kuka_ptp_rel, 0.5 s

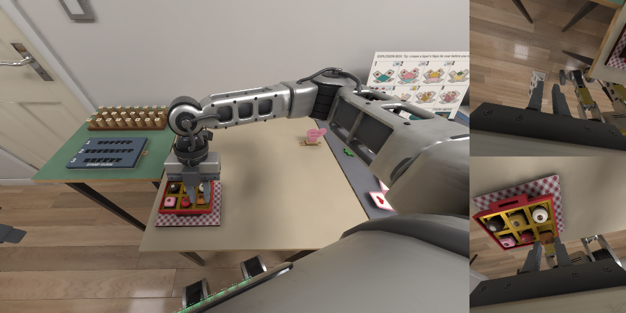R joints 79 21 -89 108 -83 85 -75, 308 -3 896, -29 10 -95, -33 -94 0, 26. L joints 88 86 -85 128 -88 92 -157, 321 339 956, 0 0 -100, -33 -94 0, 18. Torso joints 397. Base. Head -20 50. Camera 112 -26 1266, 60 -22 -77, -34 -94 0

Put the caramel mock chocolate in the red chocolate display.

R: PTP_REL {A1 -1.41, A2 -0.22, A3 -1.18, A4 -0.70, A5 -1.68, A6 -1.17, A7 -0.62}
R: GRIP(23.5)
